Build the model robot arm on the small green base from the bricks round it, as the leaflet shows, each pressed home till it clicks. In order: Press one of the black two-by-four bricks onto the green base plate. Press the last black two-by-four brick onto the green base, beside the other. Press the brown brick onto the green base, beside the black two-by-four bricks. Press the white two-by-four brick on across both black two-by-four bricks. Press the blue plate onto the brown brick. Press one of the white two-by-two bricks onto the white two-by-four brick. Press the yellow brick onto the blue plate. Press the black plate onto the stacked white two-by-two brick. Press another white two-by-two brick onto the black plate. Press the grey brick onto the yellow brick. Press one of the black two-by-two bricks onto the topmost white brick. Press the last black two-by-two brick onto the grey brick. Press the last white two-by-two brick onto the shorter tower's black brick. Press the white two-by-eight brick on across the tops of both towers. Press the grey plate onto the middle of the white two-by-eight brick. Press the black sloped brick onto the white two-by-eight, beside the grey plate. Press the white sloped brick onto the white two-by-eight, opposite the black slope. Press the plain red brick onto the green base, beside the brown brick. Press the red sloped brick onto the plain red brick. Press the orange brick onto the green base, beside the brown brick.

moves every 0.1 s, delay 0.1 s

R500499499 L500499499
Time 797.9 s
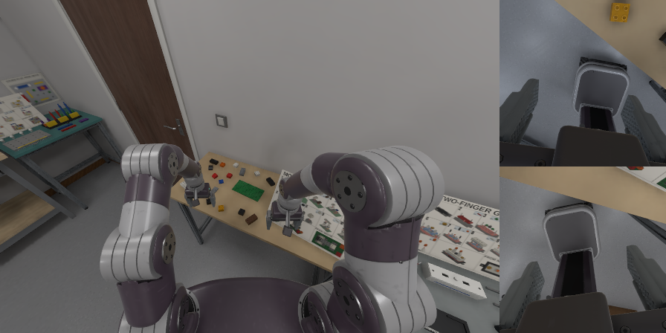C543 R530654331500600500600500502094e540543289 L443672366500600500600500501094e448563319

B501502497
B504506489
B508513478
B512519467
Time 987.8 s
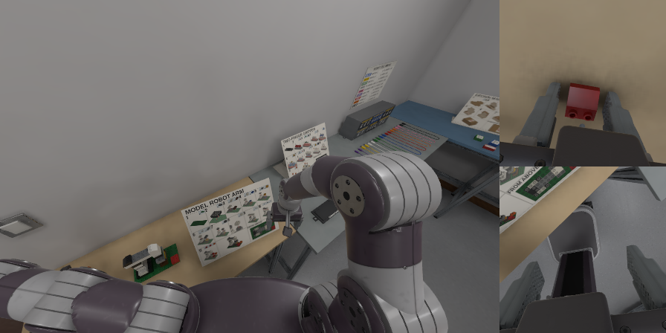C543 R530656332500600500600500502094e541544289 L334719282498600509402500478049e375604273

hold
hold
L501499500
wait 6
L501492500
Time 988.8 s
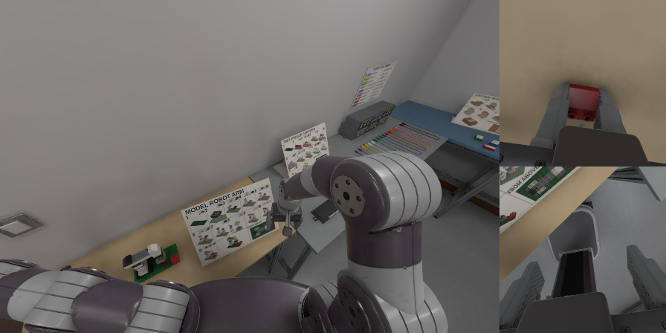C543 R530656332500600500600500502094e541544289 L334719282498600509402500478031e375604273

L502485499500502500500
L504482497500509500500
L507483495500515500500
L509484494500519500500
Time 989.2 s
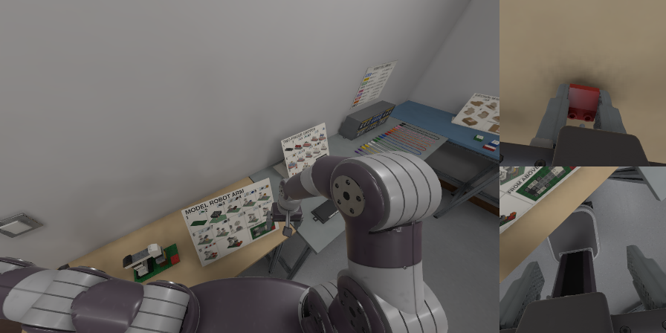C543 R530656332500600500600500502094e541544289 L335714282498600509401500487031e376598272

L509484495500520500500
L510485496500519500500
L512486497500519499500
L514486498500520499500
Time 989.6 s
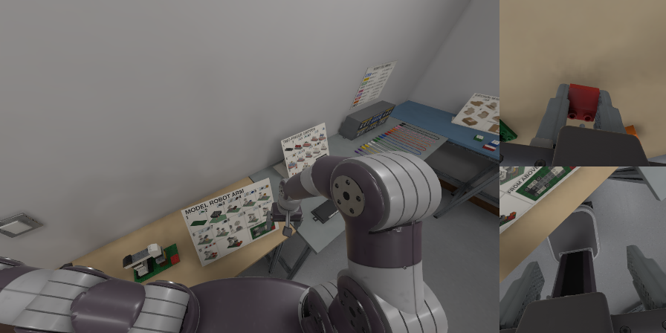C543 R530656332500600500600500502094e541544289 L338709280500600509401499511031e377593271

L514487499499520500500
L514488499499519500500
L515488499500519500500
L516489500500519500500
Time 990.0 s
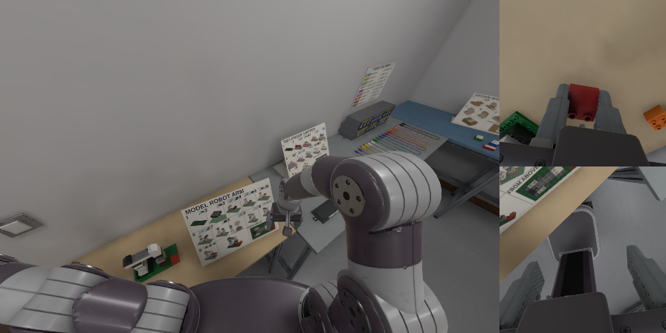C543 R530656332500600500600500502094e541544289 L344703279503600508410499543031e380586271

L516490500500520499500
L516490500500520499500
L517490501500520500500
L517491501500519500500
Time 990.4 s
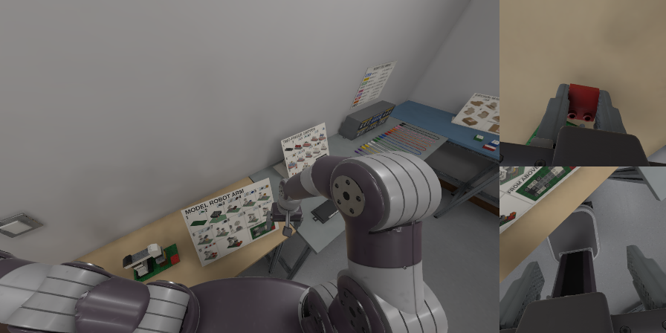C543 R530656332500600500600500502094e541544289 L350699280505600507426499567031e383580272

L517492502500519500500
L517492502500519499500
L517493502500520499500
L517493502500520500500
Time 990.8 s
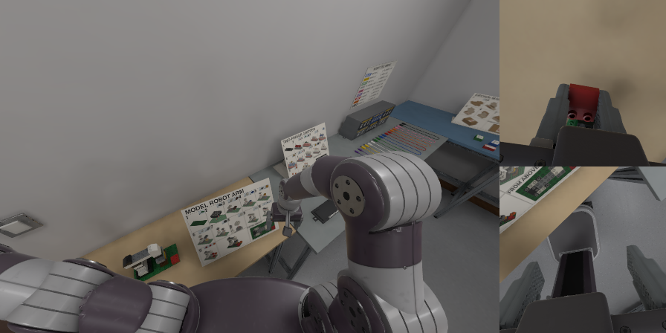C543 R530656332500600500600500502094e541544289 L357696281507600505448500585031e386576273

L517494503500519500500
L518494503500519500500
L518494503500520500500
L517494503500520500500
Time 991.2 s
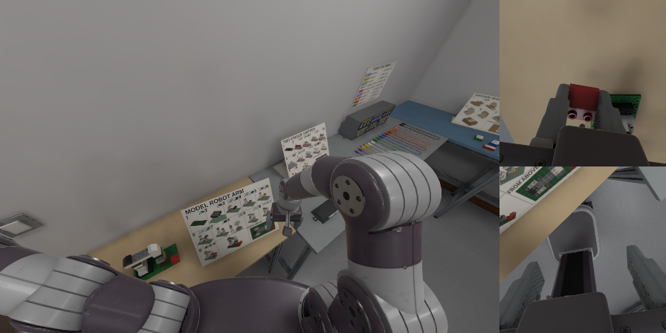C543 R530656332500600500600500502094e541544289 L364694282508600503474499597031e390572275

L517495504500519500500
L518496504500519500500
L518496504500519500500
L517495504500520499500
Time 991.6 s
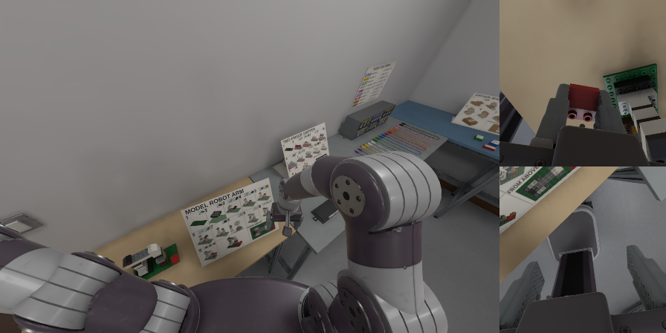C543 R530656332500600500600500502094e541544289 L371692284508600500503499600031e393569278

L517496505500520499500
L517497505500519500500
L517497505500519500500
L517497505500519500500
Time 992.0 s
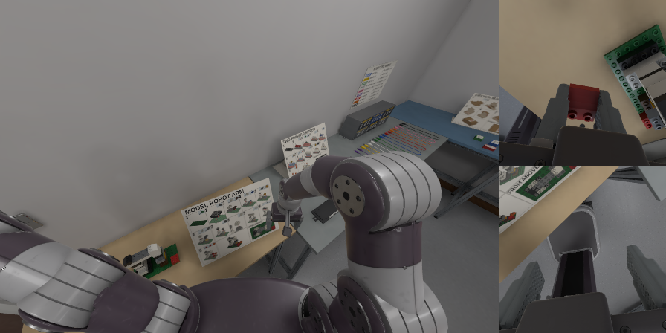C543 R530656332500600500600500502094e541544289 L377691286508600498531500595031e396567281

L518497505500519500500
L517498505500520500500
L517498506500520500500
L517499506500519500500
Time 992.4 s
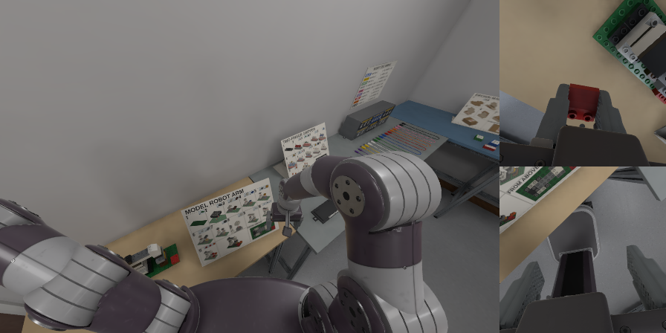C543 R530656332500600500600500502094e541544289 L384690289507600495557500582031e399565285

L517499506500519500500
L517499506500520500500
L516499507500520500500
L516500507500520500500
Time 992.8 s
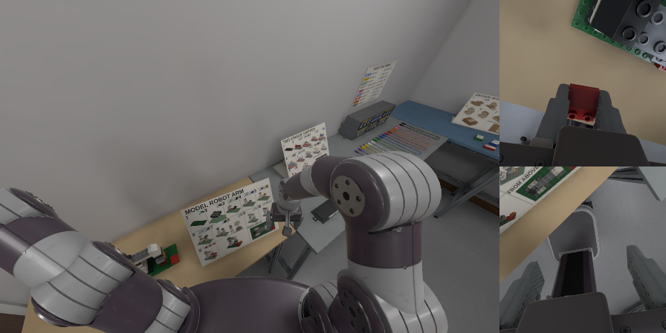C543 R530656332500600500600500502094e541544289 L391690292505600493578500562031e403564289

L516501507500519500500
L516501508500519500500
L515501508500519500500
L515502508501519499500
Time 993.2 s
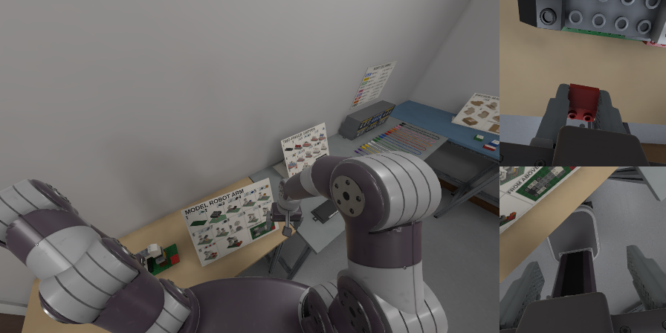C543 R530656332500600500600500502094e541544289 L397690295503600492593501538031e408564293

L515502508501519499500
L515503509500520500500
L514504509500520500500
L514504509500519500500
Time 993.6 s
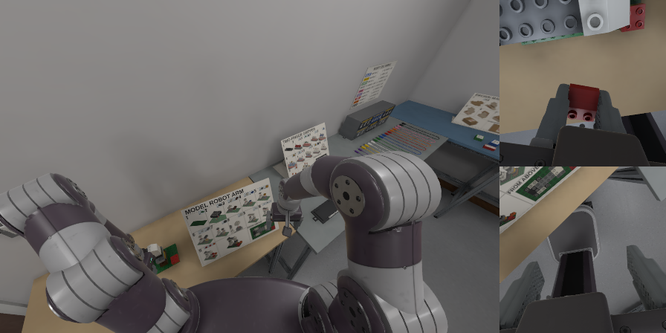C543 R530656332500600500600500502094e541544289 L403692299501600491600500510031e413566297

L513504510501519500500
L512505511501520500500
L512506511500520500500
L510507512500519500500
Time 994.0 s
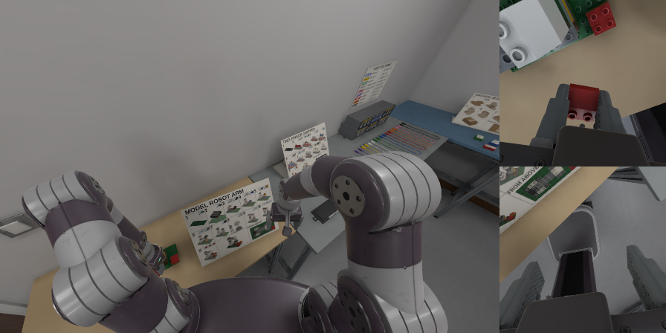C543 R530656332500600500600500502094e541544289 L407694304498600492598500481031e418568301

L509507512501519500500
L508508512501520500500
L507508512500520500500
L505509512500519500500
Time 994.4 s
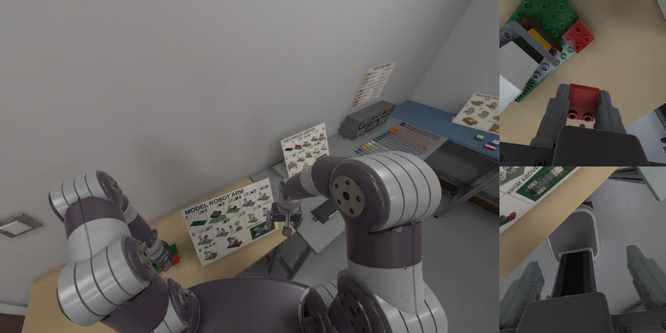C543 R530656332500600500600500502094e541544289 L411698310496600492589500454031e421572305

L503510513501519500500
L502511513501520500500
L501510512500519500500
L501505507500511500500
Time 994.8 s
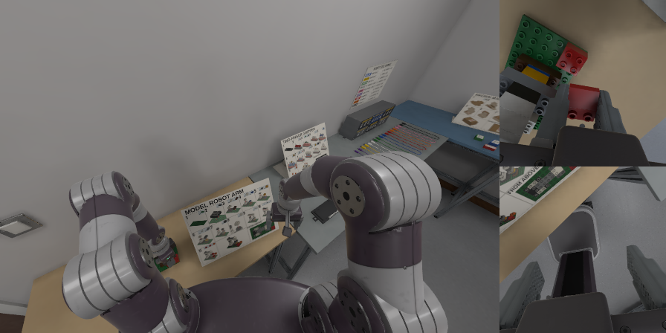C543 R530656332500600500600500502094e541544289 L412703315494600494572500430031e423577309

L500501502501504500500
hold
hold
hold
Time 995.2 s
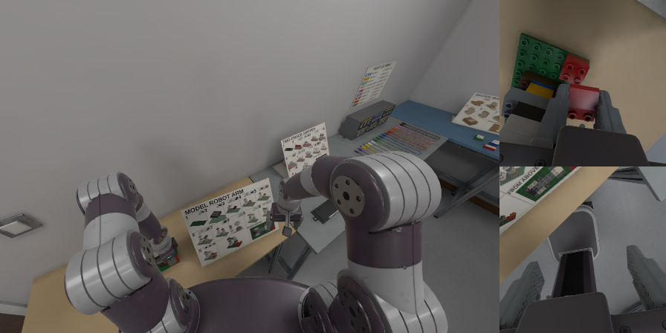C543 R530656332500600500600500502094e541544289 L412704317493600495567500426031e423577309

hold
L499504505500508500500
L498509509500515500500
L498511509500515500500
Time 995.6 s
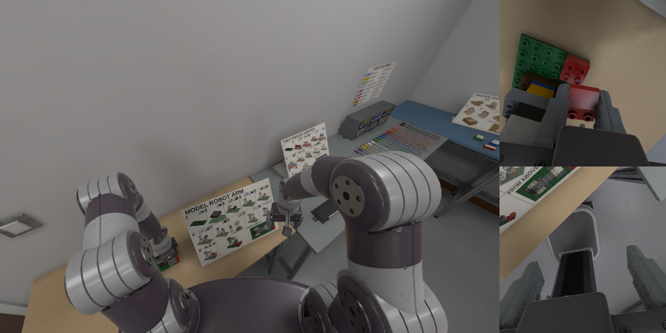C543 R530656332500600500600500502094e541544289 L411705318493600495561500421031e422579311

L498511506500512500500
L499508502
L500504500501502501500
L501501499
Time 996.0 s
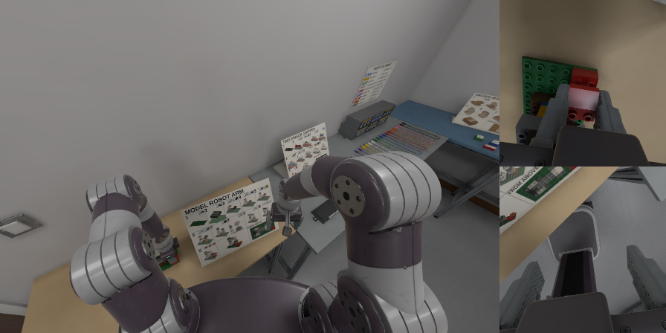C543 R530656332500600500600500502094e541544289 L411709320493600496550500413031e422583312

hold
hold
hold
hold
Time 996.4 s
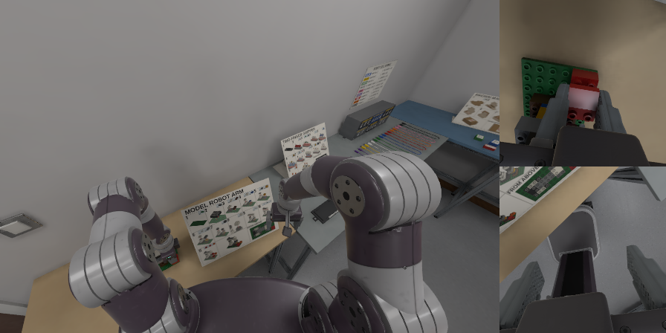C543 R530656332500600500600500502094e541544289 L411710320492600496550501413031e422583311

hold
hold
L500500498
hold
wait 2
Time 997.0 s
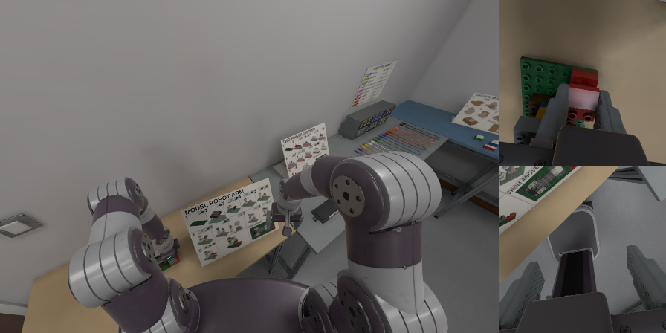C543 R530656332500600500600500502094e541544289 L410710320492600496550501413031e422584311

L502500500499500500500
L503502501
L502503500499500500500
L501503500
L501503500
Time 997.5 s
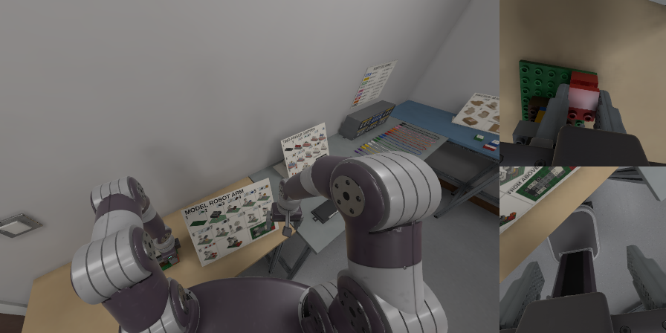C543 R530656332500600500600500502094e541544289 L411711320492600495550499413031e422585313

L502502500
L500501500
L499500499
L499500497
